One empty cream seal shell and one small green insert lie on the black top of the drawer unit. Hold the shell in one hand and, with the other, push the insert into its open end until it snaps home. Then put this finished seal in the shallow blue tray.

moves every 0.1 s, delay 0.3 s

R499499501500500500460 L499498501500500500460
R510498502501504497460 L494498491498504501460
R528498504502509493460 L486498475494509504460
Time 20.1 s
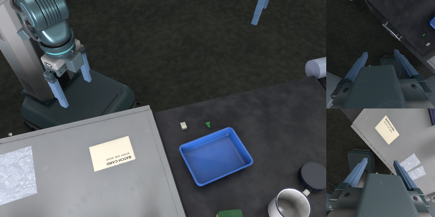C555 R450642363499600500452499412080e433579383 L577643440499600501452500412080e555579452

R539497506503512491500 L481497465491512505500
R541497507503513490500 L479496463491513505500
R540495507503514490460 L478495464491514505460
R540494506503514489472 L479494465491514506472
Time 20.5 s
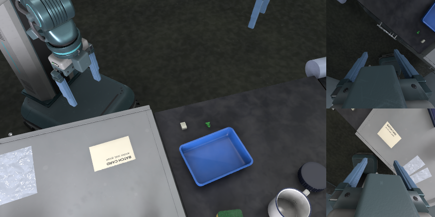C555 R460642365507600502443506418070e438579382 L572643431495600494443492418070e554579448

R541493506504513489500 L479493465491514506500
R540493506504513490500 L480492465491514506500
R539492506503513490500 L480492465490513506500
R540491507503513489500 L479491464490513506500
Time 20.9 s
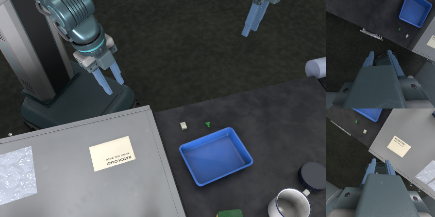C555 R478640367523597504429519432028e445579383 L563641415484597483428477434032e552579440

R540490506503513489500 L479490465491514505500
R540489505503514490500 L479489465491514505500
R541488506503514490500 L479488464491513506500
R540487507503513490500 L479487464491513506500
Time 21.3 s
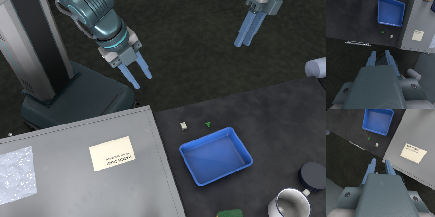C555 R495637370538593502421534448028e452579385 L555638399472592474419463454028e552579430

R535488506503511491500 L482489469492512505500
R527491505502509493500 L485491477494509504500
R516493503501505495500 L490493486496505502500
R506496502 L495496495498502501500
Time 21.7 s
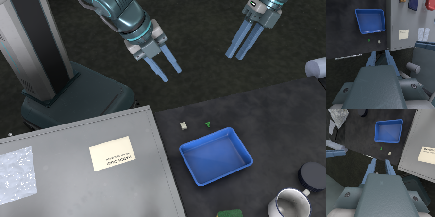C555 R513633372550586498418547466028e460579389 L546634384459586470416452476028e552579419

hold
R499498501 L500498501
hold
hold
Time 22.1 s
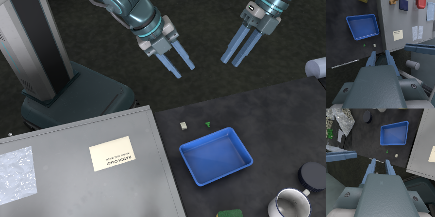C555 R517632373554584497419550470028e463579390 L544633380456584469416449482028e552579416

hold
R498498502 L499498502
hold
R499498501
R500498500500501500500
hold
R499499501500500500500
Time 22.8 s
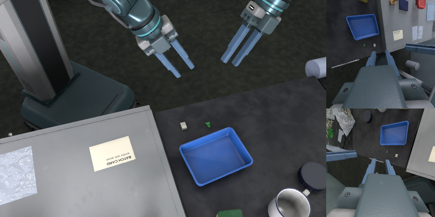C555 R517632373554584497419551470028e462579390 L544633380456584469416449482028e552579416

R499501501e500503500 L499501501e501503500
R499506501e500508500 L499505501e501508500
R499511501e500513500 L499511501e501513500
R499516501e500518500 L499515501e501518500
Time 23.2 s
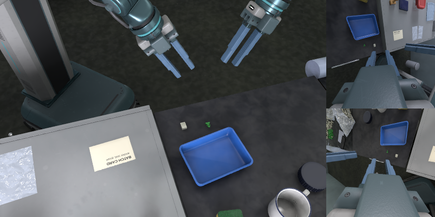C555 R517632373554584497419551471028e462580390 L544633380456584469416449482028e552580416

R500520501e502520499 L499520500e500520499
R500524501e503522499 L500524500e499522498
R499526501e504522499 L500526501e498522498
R499525501e503522499 L499525501e499522499
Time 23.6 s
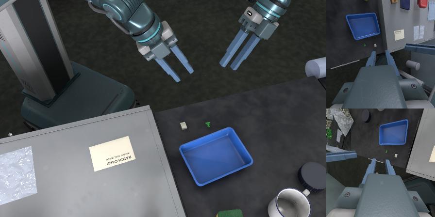C555 R517638373554584497419551471028e462587390 L544639380456584469416449482028e552587416

R499525501e502522499 L499524501e499522499
R499524500e501522499 L499523501e500522500
R500525500e502522499 L500524501e500522500
R500524501e502522499 L500524501e500522499
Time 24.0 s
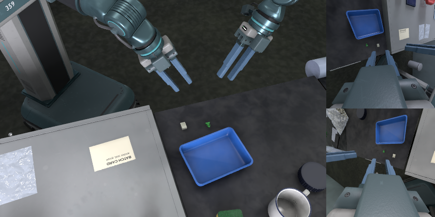C555 R517648373552585497418549471028e463597390 L544650380457585470415450481028e552597416

R499524501e501522500 L499524500e500522499
R499524501e500522500 L499524500e500522500
R499524500e501522499 L499523501e500522500
R500525501e502522499 L500525501e500522500
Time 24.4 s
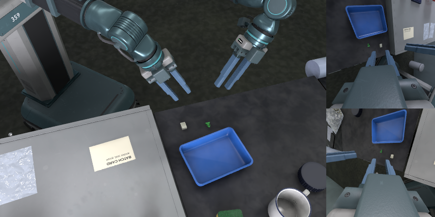C555 R517659373552585497418549471028e463607390 L544660380457585470415450481028e552607416

R499524501e501522499 L500524501e500522500
R499523501e500522500 L499523501e500522500
R499524500e501522499 L499523501e500522500
R500524500e501522499 L499523501e500522500
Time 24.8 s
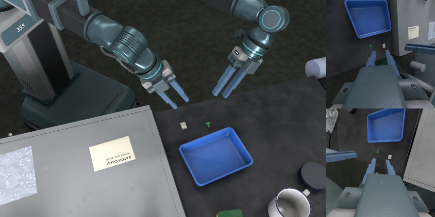C555 R517669373552585497418549471028e463617390 L544670380457585470415451481028e552617416

R500524501e501522499 L500524500e500522499
R499524501e501522500 L500524501e500522499
R499524501e501522500 L499524501e500522499
R499523500e500522500 L499522501e501522500
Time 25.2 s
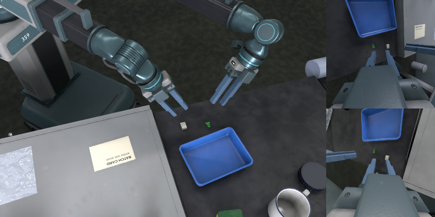C555 R517678373552585497418549471028e463627390 L544680380457585470415450481028e552627416

R500519501e498522500 L500518500e503522501
R500513501e498517500 L500513500e503517501
R499506501e499509500 L499506501e501509501
hold
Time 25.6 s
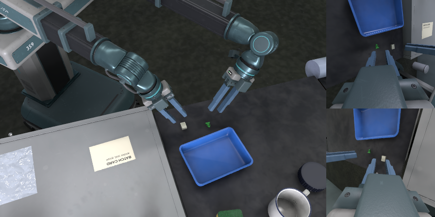C555 R517688373553585497418550471028e462637390 L544689380456585469416450481028e552637416

hold
hold
hold
R502506500498501507500
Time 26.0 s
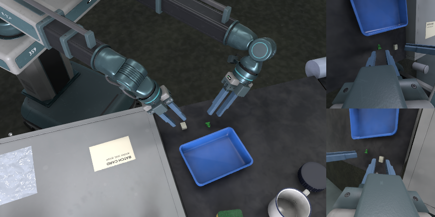C555 R517691373554584497419551471028e462639390 L544692380456584469416449482028e552639416

R504513501495501513500
R506514501495501516500
R505512501496502516500
R505510501496502517500
R504508501497501517500
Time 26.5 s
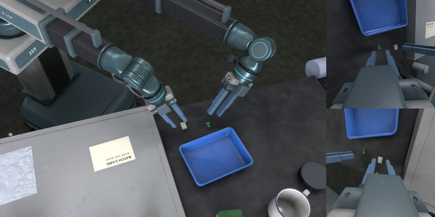C555 R518695373543590492413539470028e472639392 L544693380456584469416449482028e552639416

R504507501500501517500
R503505501504501516500
R502503501508500514500
R500501500511500510500
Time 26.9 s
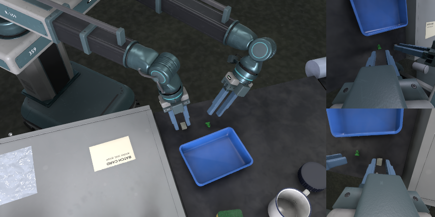C555 R520700373519597487406514470028e488639393 L544693380456584469416449482028e552639416

R499499500508500505500
hold
hold
hold
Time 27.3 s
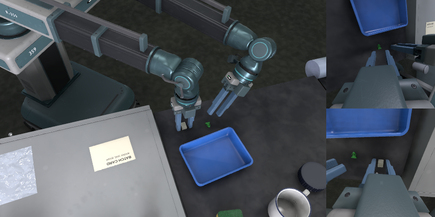C555 R521702373500600499404500472028e498639386 L544693380456584469416449482028e552639416

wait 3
R500498500
hold
hold
R500498501
hold
R500498501500500501472
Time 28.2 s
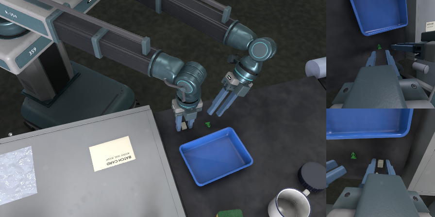C555 R521702373500600500404500471028e498639386 L544693380456584469416449482028e552639416

hold
hold
hold
hold
hold
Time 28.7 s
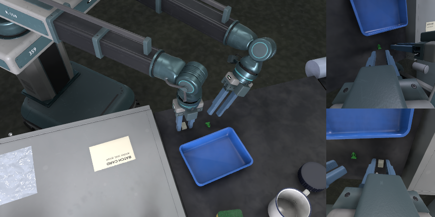C555 R522702373499600500404499472028e499639386 L544693380456584469416449482028e552639416

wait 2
R499498500501500496500 L499502500500499496500
R499497500503500489500 L497509499502498490500
R499495500504500484500 L494513499504498485500
R499492500505500483500 L494513499505498483500
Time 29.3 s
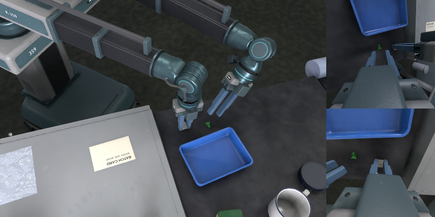C555 R522702373500600500404500471015e498639385 L544693380456584469416450481028e551639416

R500489501505500483500 L494510499505498484500
R499487500505500483500 L495508499506497484500
R499485501505500482500 L496507500508498485500
R499482501505500482500 L496505500510499486500
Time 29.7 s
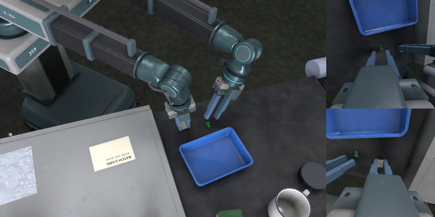C555 R521700373522597507407523472015e484639382 L542699380477594473408470476028e536639413

R500480501504500483500 L498504500513499490500
R500478501504500483500 L498502500515499495500
R500482501504500487500 L499500500513500498500
R499489501502500493500
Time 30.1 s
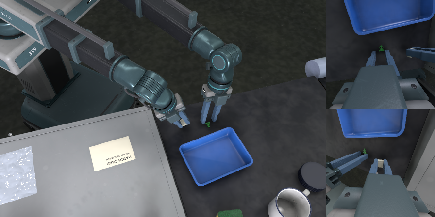C555 R521694373546588514416548475015e470639380 L540702379497599486404493472028e525639406

hold
hold
hold
hold
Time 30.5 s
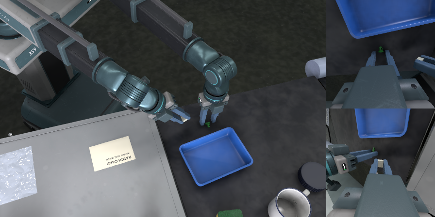C555 R521688373559579518425562477015e464639379 L540703379500600500404500471028e524639399

L499498500500500500472
hold
hold
L500498501
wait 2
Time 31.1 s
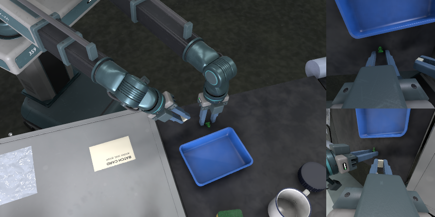C555 R521688373559579517424561477015e464639379 L540703379500600501404500471017e524639398

R500498500 L499498501499499501500
R501493498502497497500 L499498501496499507500
R503487496505495493500 L499496501492499513500
R504483495506494491500 L500493501489499516500
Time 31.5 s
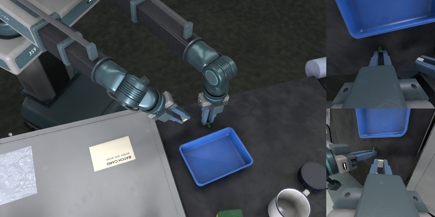C555 R521688373559579517424561477015e465639379 L540703379500600500404500470014e524639399

R504482496506494491500 L500490502489498516500
R504482496505494491500 L499487502489497515500
R504481497505494491500 L498484502489497515500
R504480497506494491500 L498482502490496516500
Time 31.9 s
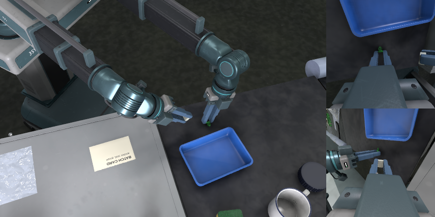C555 R523682371566570529434571477015e463639371 L540701379479597486408475470014e536639406

R504480496506494491500 L499479502490496516500
R504479496506494491500 L498477502490495515500
R504479497506494491500 L497475502490495515500
R504478497505494491500 L497472503490494515500
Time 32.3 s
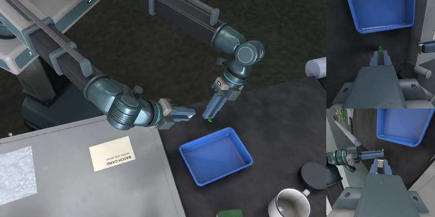C555 R525675369571558540446581477015e463639363 L539694380459586470418451471014e546639415

R505478497505494491500 L497471503490494515500
R505477498506494491500 L497469503490494515500
R505477498506494491500 L497467501490494515500
R505477498506494491500 L497466501490493515500
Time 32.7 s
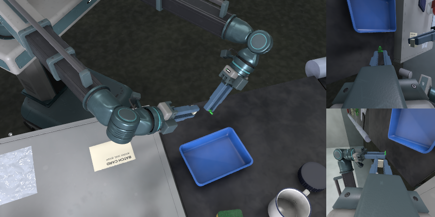C555 R527667368573545551459589480015e464639355 L538683380445569454434430474014e553639425

R505476498506493491500 L496465502490493515500
R505476499506493491500 L495464502490493515500
R506476499506494491500 L495464501491493515500
R506476500506494491500 L494463500491492515500
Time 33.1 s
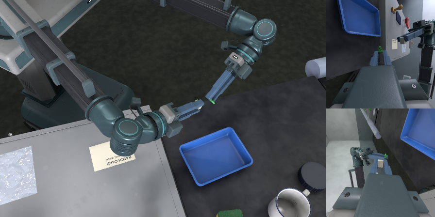C555 R529658366573530561473595485015e467639347 L537670381437548439454414480014e556639434

R507476500505494491500 L494463500491492515500
R508476501505494491500 L493463499491492515500
R509476503506494491500 L491463497491492515500
R513477508506494492500 L486464492491492514500
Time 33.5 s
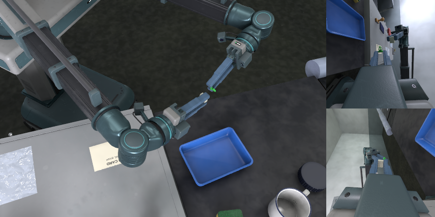C555 R532648366570516570487599491015e472639342 L534655380436525427476404488014e553639441

R515480512505495493500 L483468488492492512500
R510487509 L488480491495495508500
hold
hold
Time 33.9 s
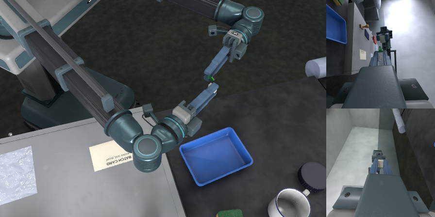C555 R538640368565502576499600499015e480639340 L529641377443503418497400498014e544639443

R499498501 L500498501
hold
hold
hold
hold
